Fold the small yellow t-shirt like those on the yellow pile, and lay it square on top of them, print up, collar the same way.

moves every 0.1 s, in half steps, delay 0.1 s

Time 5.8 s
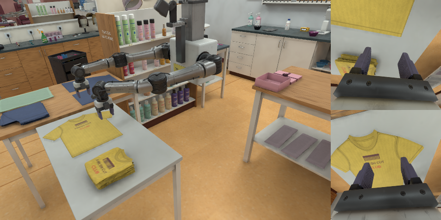C530 R342666594500600500577500563063e406616645 L403666520500600500577500563063e484615524

R500546500e500546498 L500546498e500548498
R500542500e500542498 L500542500e500542498
R500538498e500538500 L500538500e500538498
R500542500e500542500 L498540500e500542498
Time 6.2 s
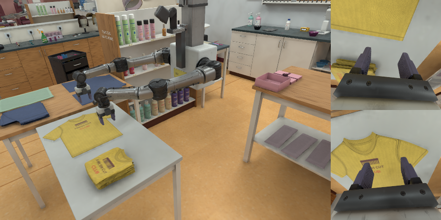C530 R342675594500600500577500563063e406625645 L403675520500600500577500563063e484625524

R500546500e500546500 L500546500e500548498
R500546500e500548500 L500548500e500548498
R500546500e500548498 L500548500e500548498
R500546500e500548500 L498546500e500546500
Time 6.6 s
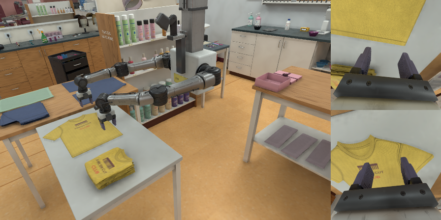C530 R342685594500600500577500563063e406635645 L403685520500600500577500563063e484634523

R500548500e500548500 L500546500e500548500
R500546500e500546500 L500546500e500546498
R500546500e500546500 L500546500e500546498
R500542500e500544500 L500542500e500544498
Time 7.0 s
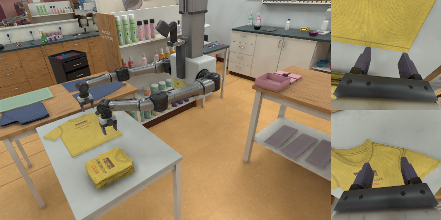C530 R342694594500600500577500563063e406645645 L403694520500600500577500563063e484644524

R500532500e500540502 L500532500e501540496
R500518500 L500518500e500522498
Le500508500
hold
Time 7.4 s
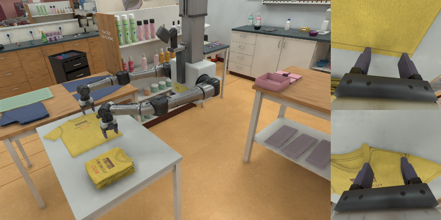C530 R342700594500600500577500564063e406652645 L403700520500600500577500563063e484651523

L498504500
hold
hold
R500508500 L500508502
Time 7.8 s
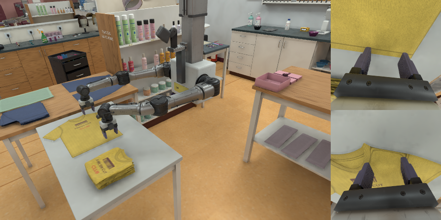C530 R342700594500600500577500563063e406652645 L403700520500600500577500563063e484651524

R500514500 L500514502
R502518502 L499518504
R502518502502500500500 L499516504500500502500
R500518502 L497516503
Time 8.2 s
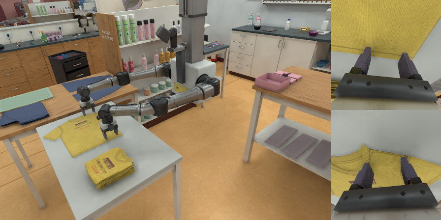C530 R342703594500600500577500563063e406654645 L402703520500600500577500563063e484652524

R500516500 L498516502
R500510500
L500504502
hold
